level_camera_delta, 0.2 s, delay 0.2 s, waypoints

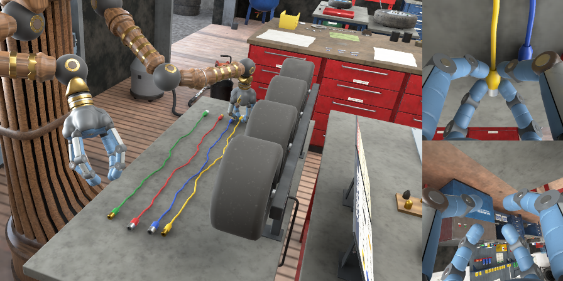R -216 567 820, 39 78 -49, 86 -50 -13, 47, tips 0 -33 179, 33 0 179, 0 34 179, -33 0 179. L 230 803 1755, 7 98 18, -90 14 -42, 23, tips 0 22 174, 20 0 173, 2 -21 174, -21 3 174. Base. Camera 829, 5 47 88, 100 -10 0

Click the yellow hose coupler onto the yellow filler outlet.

R499500500499500499499t500500500i501500500m500501500r500500500 L492425499495511491486t500491495i484501491m496515491r517493490 B500500500
